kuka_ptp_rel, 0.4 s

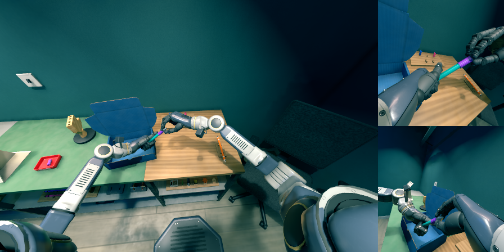R joints 37 46 -73 89 99 -37 -28, 499 71 1035, -2 73 -68, 57 57 59, 6, tips 16 36 124, 25 56 126, 6 58 125, -11 43 56, -22 42 51. L joints 74 40 -88 86 99 -52 3, 479 120 919, -19 -85 -49, -98 18 7, 0, tips 55 -100 78, 23 -46 57, 5 -43 52, -12 -41 47, -28 -38 48. Torso joints 623. Base. Head -5 48. Camera 112 -6 1482, 67 -6 -74, -9 -100 0

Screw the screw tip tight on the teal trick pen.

R: PTP_REL {A1 -2.31, A2 -1.00, A3 3.82, A4 -3.51, A5 5.62, A6 -5.02, A7 -11.48}
R: GRIP(15.5)
R: SET_thumb({thumb_x -1.7, thumb_y -11.1, thumb_z 1.4})
R: SET_index({index_x 1.2, index_y 9.0, index_z 1.2})
R: SET_middle({middle_x 0.3, middle_y 8.7, middle_z 1.5})
L: SET_index({index_x 0.0, index_y -0.1, index_z 2.0})
L: SET_middle({middle_x 0.1, middle_y 0.9, middle_z 1.0})
L: SET_ring({ring_x 0.2, ring_y 0.7, ring_z 3.8})
L: SET_little({little_x -0.9, little_y -0.6, little_z 3.9})
